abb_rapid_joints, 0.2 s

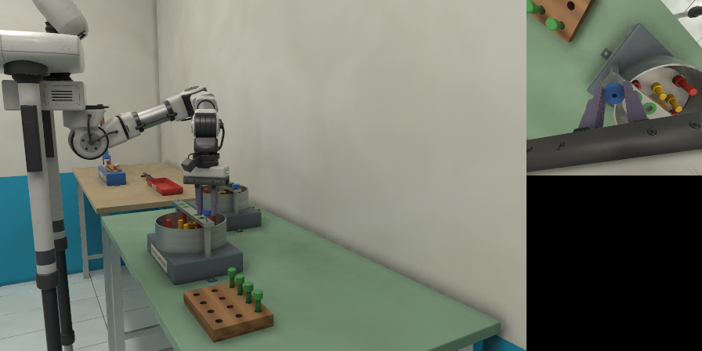R joints -9 110 94 114 73 78 -162, 529 -339 1005, 0 -1 -100, -86 52 0, 26. Torso joints 688. Base. Camera 283 -1406 1290, 35 92 -17, 94 -35 1
MoveAbsJ [-8.5,110.1,93.7,114.4,72.8,78.1,-162.3], vmax, fine, tool0;
g_MoveTo 26.4;
Set_torso [687.8];
Set_base [0.0,0.0,0.0];

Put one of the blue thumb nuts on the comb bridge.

MoveAbsJ [-8.3,110.2,94.5,114.4,72.9,77.5,-165.3], vmax, fine, tool0;
g_MoveTo 15.5;
Set_base [-0.2,-0.1,0.0];
